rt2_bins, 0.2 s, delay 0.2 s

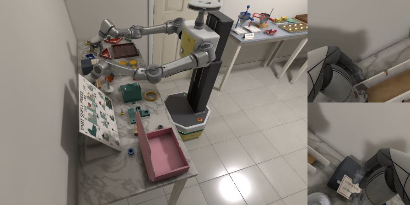R 802 -173 961, 0 -9 -100, 100 -3 0, 18, tips 16 34 134, 25 67 135, 6 68 135, -11 44 71. L 899 69 840, -1 -26 -97, -100 3 0, 17, tips 16 -34 134, 25 -68 135, 6 -67 135, -11 -44 72. Base. Camera 750 1106 1680, -22 -65 -73, -96 29 3

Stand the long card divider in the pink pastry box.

0 128 128 128 128 128 128 212 128 128 128 128 128 128 128 128 128 128 128 128 128 128 128 128 128 128 235 128 127 128 128 130 128 128 130 128 128 128 128 128 128 128
